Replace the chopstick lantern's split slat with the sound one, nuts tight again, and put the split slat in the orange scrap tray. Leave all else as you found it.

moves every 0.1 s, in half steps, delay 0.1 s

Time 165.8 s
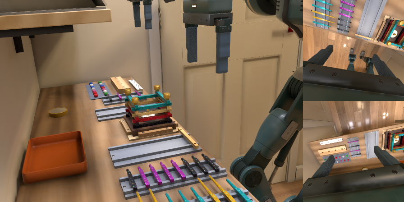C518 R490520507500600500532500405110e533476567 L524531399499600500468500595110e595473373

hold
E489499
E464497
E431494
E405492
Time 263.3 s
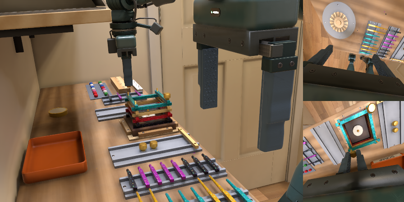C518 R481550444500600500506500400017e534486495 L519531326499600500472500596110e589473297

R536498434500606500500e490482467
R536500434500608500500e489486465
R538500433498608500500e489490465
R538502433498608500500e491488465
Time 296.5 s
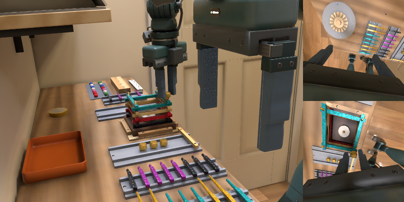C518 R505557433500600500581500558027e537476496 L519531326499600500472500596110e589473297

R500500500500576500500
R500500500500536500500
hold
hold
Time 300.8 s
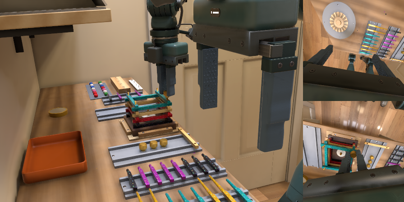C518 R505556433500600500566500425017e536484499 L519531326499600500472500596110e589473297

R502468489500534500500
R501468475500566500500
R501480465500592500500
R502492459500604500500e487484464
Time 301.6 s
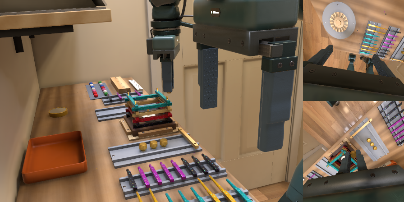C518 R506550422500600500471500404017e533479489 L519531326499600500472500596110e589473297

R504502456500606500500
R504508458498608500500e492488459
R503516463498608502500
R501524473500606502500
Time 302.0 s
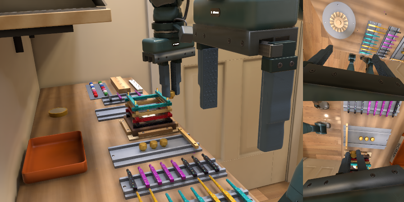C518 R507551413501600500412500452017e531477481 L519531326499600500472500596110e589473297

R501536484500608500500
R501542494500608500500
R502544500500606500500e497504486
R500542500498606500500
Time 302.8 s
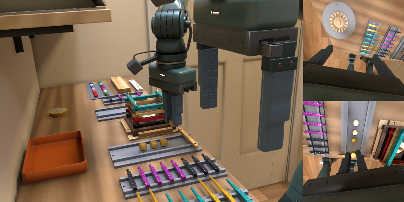C518 R507567409500600499449501586017e529480473 L519531326499600500472500596110e589473297

R500536500500520500500
R500520500
R500506500
hold
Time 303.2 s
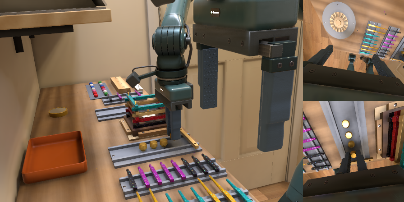C518 R507574409500600499471501596017e528484471 L519531326499600500472500596110e589473297

hold
R500508500
R500514500
R500516502
R500510500
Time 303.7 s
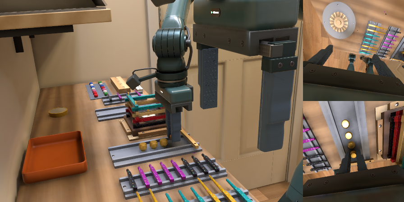C518 R507576409500600500471501596017e528485471 L519531326499600500472500596110e589473297

R500506500500502500500
R500502500500502500510
hold
hold
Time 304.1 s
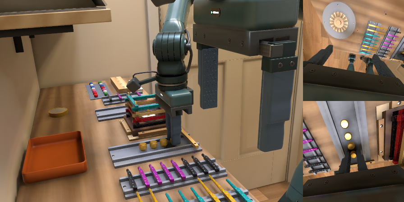C518 R507577409500600500472500596022e528485471 L519531326499600500472500596110e589473297

hold
R500496500500498500495
R500476500500496500500
R500450500500490500500
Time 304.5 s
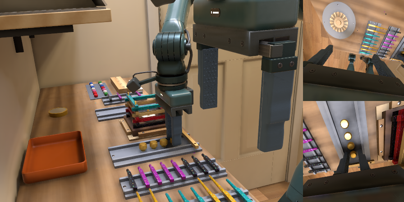C518 R507577409500600500471500596022e528485471 L519531326499600500472500596110e589473297

R500422500500460500500
R496404503502430500500e512454520
R480410522502414500500e512464528
R462428544500408500500e513480544
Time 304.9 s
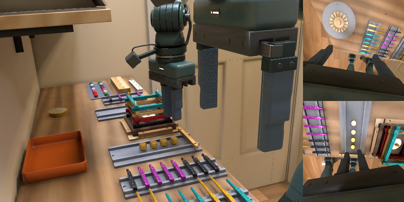C518 R506559410500600500440500580022e530478474 L519531326499600500472500596110e589473297

R440462567500408500500e510502551
R428488581500406500500e508518549
R422500589500406500500e507524546
R425504586500408500500
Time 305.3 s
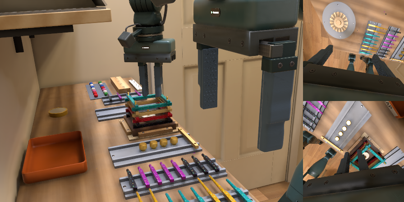C518 R494552424500600500403500525022e532477484 L519531326499600500472500596110e589473297

R440522569500420500500
R460542547502438500500
R478546523502466500500
R491540508500488500500
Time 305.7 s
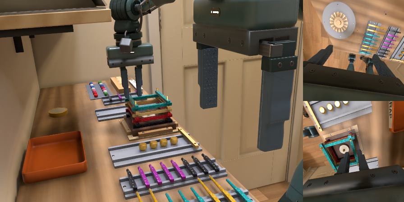C518 R483558437501600500403500474022e533484490 L519531326499600500472500596110e589473297

R500524500
R502508500500500502500
hold
hold
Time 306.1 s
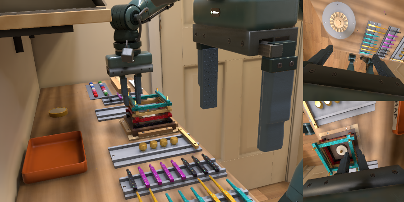C518 R483562438500600500404500472022e532486489 L519531326499600500472500596110e589473297

R498500498500500500478
hold
R500498498
R500496500
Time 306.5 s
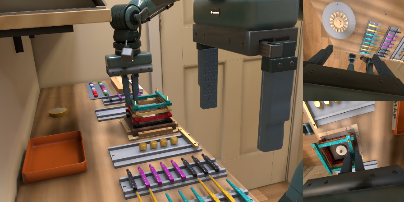C518 R482562438500600500404500472008e532486489 L519531326499600500472500596110e589473297

R500486500
R500474500
R500462500
R499458506
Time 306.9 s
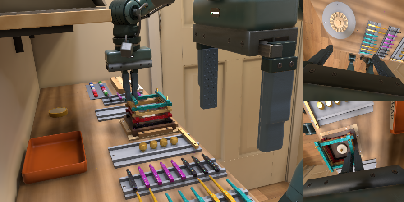C518 R482558437500600500404500472007e532485489 L519531326499600500472500596110e589473297

R491464538
R481474571
R474486595e521494545
R471494603
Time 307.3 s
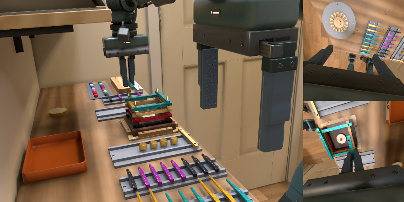C518 R480551447500600500404500472007e535483494 L519531326499600500472500596110e589473297

R472502605
R473512601
R481548571
R492582534
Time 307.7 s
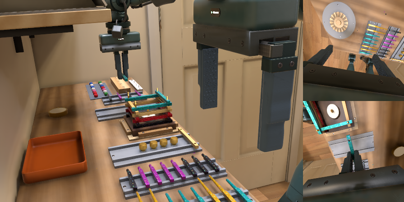C518 R474553469500600499404500472007e539484503 L519531326499600500472500596110e589473297

R498594509
R500580500
R500560498
R500540498
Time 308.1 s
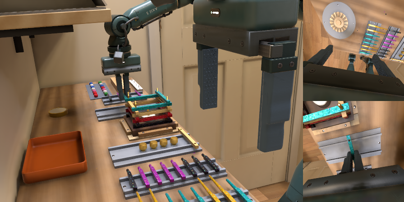C518 R474571471500600500404500472007e538492502 L519531326499600500472500596110e589473297

R500520498
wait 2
R500500500
R500502500
R500508500
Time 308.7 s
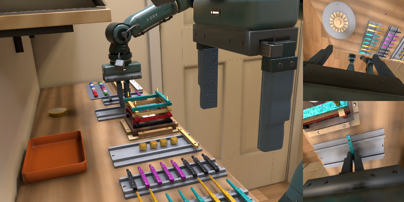C518 R474575471500600500404500472007e537494501 L519531326499600500472500596110e589473297

R500516500e499500494
R500516500
R500512500
hold
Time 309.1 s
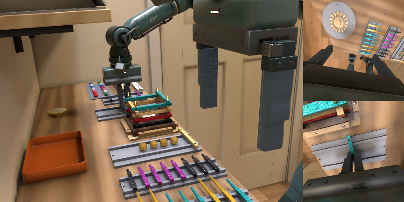C518 R474577471500600500404500472007e536495501 L519531326499600500472500596110e589473297

R500504500500498500515
hold
R500500500500500500500
hold
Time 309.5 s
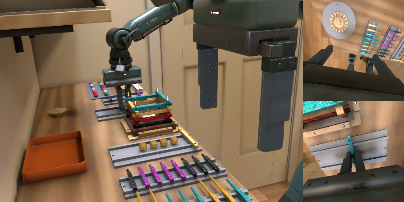C518 R474578471500600500404500471016e536495500 L519531326499600500472500596110e589473297

R500496500
R500480502
R500458502
R500432500
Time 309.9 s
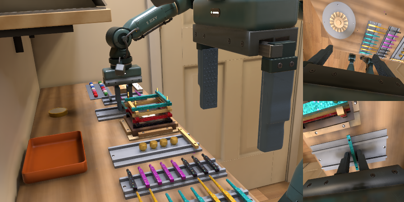C518 R474577471500600500404500471022e537494501 L519531326499600500472500596110e589473297

R502414498
R509404492
R519408482
R543442459
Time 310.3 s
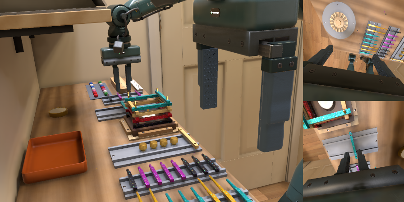C518 R474560470500600500404500471022e539487504 L519531326499600500472500596110e589473297

R565476438e513474512
R577498428
R579502425
R577504428
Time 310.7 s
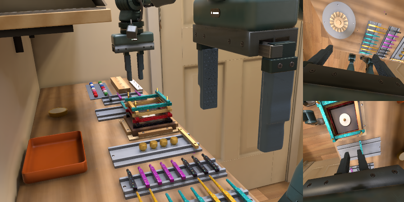C518 R486552459500600500404500471022e541482507 L519531326499600500472500596110e589473297

R572506433
R553524449
R533544469
R516550487
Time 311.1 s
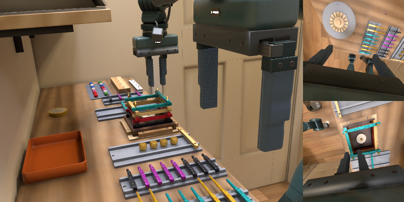C518 R500554445499600500404499471022e541481505 L519531326499600500472500596110e589473297

R505538495
R502520500
hold
hold
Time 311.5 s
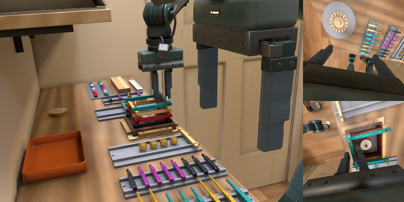C518 R503562443500600500404500471022e539484504 L519531326499600500472500596110e589473297

hold
R498500498500500500478
hold
R500500498
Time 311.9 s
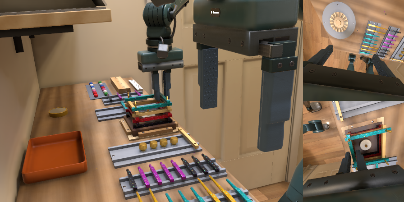C518 R502562443500600500404500471012e539484504 L519531326499600500472500596110e589473297

R500498498
R500488498
R500474500e505484503
R500460500e507478505
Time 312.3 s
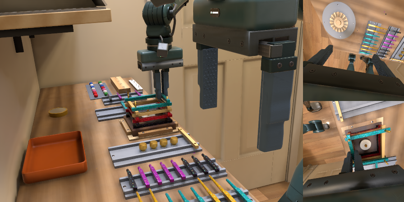C518 R502560443500600500404500471007e539484504 L519531326499600500472500596110e589473297

R495454507
R476462533
R455474564
R441488585
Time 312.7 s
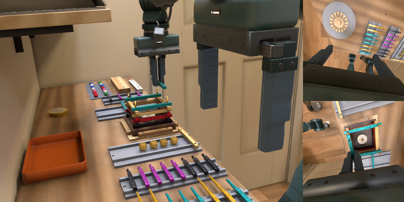C518 R499552448500600500404500471007e541481506 L519531326499600500472500596110e589473297

R434496590
R435502592
R438510588e503506506
R455544564
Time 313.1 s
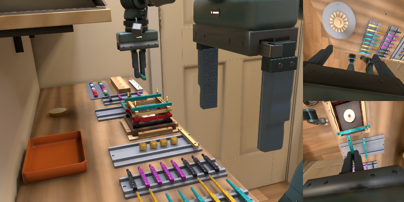C518 R486551467500600500404500471007e544483511 L519531326499600500472500596110e589473297

R476578531
R492594510
R498584502
R502564500
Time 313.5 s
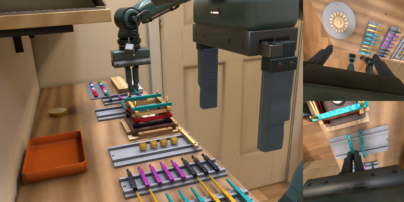C518 R481567473500600500404500471007e542488510 L519531326499600500472500596110e589473297

R502542500
R500520500
R500506500
hold
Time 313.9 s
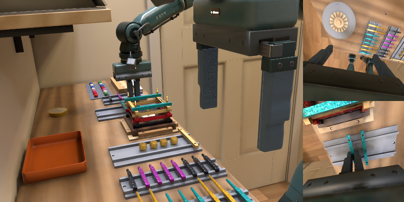C518 R481575473500600500404500471007e541492508 L519531326499600500472500596110e589473297

hold
R500508498
R500516498
R500518500
R500512500
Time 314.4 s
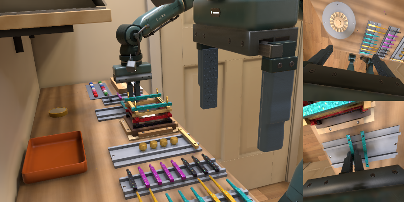C518 R481577473500600500404500471007e541493508 L519531326499600500472500596110e589473297

R500508500
R500504500500500500515
hold
hold
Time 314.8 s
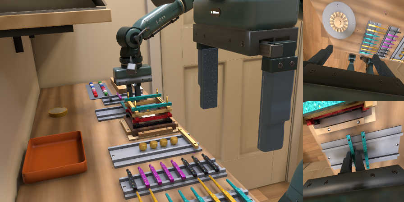C518 R481578473500600500404500471015e541494507 L519531326499600500472500596110e589473297

hold
R500496500
R500480500
R500458500500506500500
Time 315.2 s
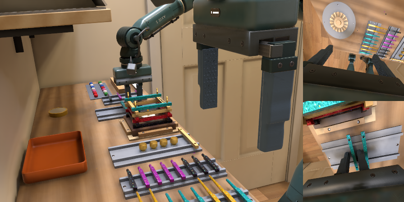C518 R481578473500600500404500471022e541494508 L519531326499600500472500596110e589473297

R500434500500538500500
R500416500500572500500e510462510
R503404493500592500500e509454506
R508412480500594500500e506460501
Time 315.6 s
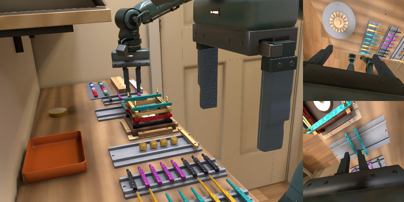C518 R481563473500600500400500505022e543488510 L519531326499600500472500596110e589473297

R517440450500598500500e498468488
R527476421500600500500
R532500406500600498500
R532514412500594500500
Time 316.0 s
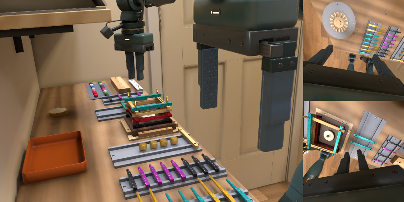C518 R486552461500600500428500569022e543481508 L519531326499600500472500596110e589473297

R521536443500576500500
R511554473500556500500
R502552491498530500500
R500538498
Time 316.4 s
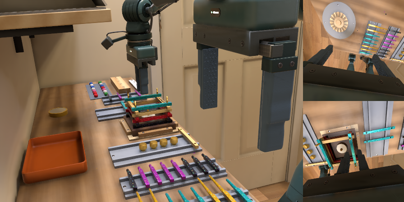C518 R489560450500600500470500595022e538482502 L519531326499600500472500596110e589473297

R500518500500502500500
R500506500
hold
hold
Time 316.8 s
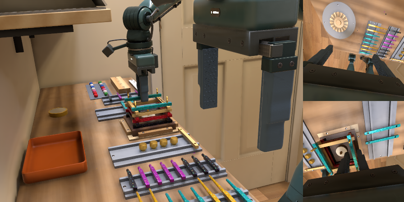C518 R489564450500600500472500596022e538484501 L519531326499600500472500596110e589473297

R500500502500500500478
R501500504
Re500494498
R500498500
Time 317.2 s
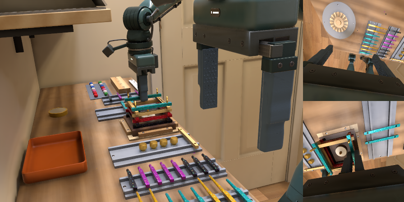C518 R489564451500600500472500596007e538484501 L519531326499600500472500596110e589473297

R500488500
R500476500
R500468500
R500466502500496500500
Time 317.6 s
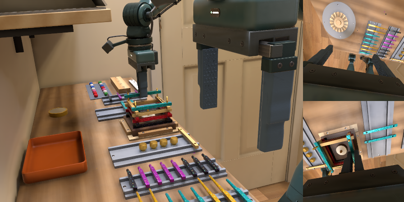C518 R489561451500600500472500596007e538482501 L519531326499600500472500596110e589473297

R500458508500482500500
R500454522500466500500
R499466545500446500500
R497486566500428498500
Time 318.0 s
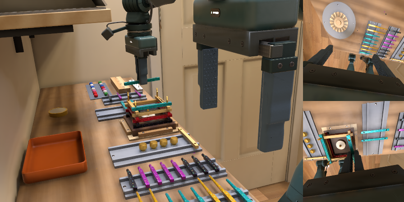C518 R489552454499600500455500589007e540480504 L519531326499600500472500596110e589473297

R497498578500420498500
R499504578500420500500e530508541
R499514567500420500500
R499530557502418500500
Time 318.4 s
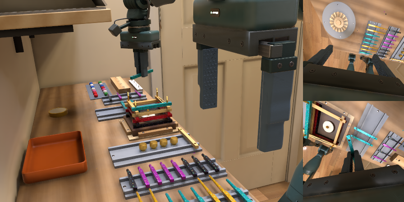C518 R489552470500600499414500551007e547482513 L519531326499600500472500596110e589473297

R499554535502418500500
R500568512500418500500
R500574500500426500500
R500572498500436500500
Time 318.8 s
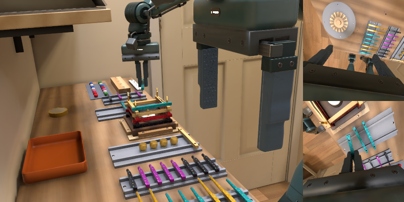C518 R489563476500600500400500494007e548486516 L519531326499600500472500596110e589473297

R500558500500462500500e490512490
R500540500
R500518498498498502500
hold
